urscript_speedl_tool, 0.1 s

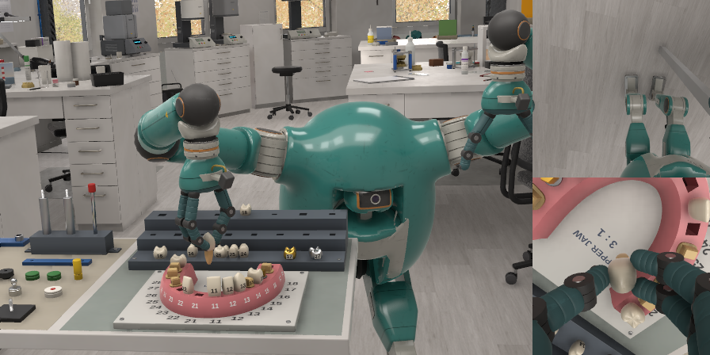R -119 396 1282, 1 100 2, -77 2 -64, 13, tips 0 -16 145, 12 15 147, -12 15 146. L 426 302 1383, 0 100 0, -100 0 -3, 126, tips 0 75 145, 12 -74 147, -12 -74 147. Base. Camera 510, -1 22 97, 100 4 0

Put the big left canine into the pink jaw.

speedl(in_tool([0.044, 0.195, 0.037, 0.03, 0.03, 0.25]), a=5) # right
rq_move(254) # right
set_thumb([0.000, 0.000, 0.000]) # right
set_index([0.000, 0.000, 0.000]) # right
set_middle([0.000, 0.000, 0.000]) # right
speedl(in_tool([0.000, 0.000, 0.000, 0.00, 0.00, 0.00]), a=5) # left
rq_move(0) # left
set_thumb([0.000, 0.000, 0.000]) # left
set_index([0.000, 0.000, 0.000]) # left
set_middle([0.000, 0.000, 0.000]) # left
set_base([0.000, 0.000, 0.00])
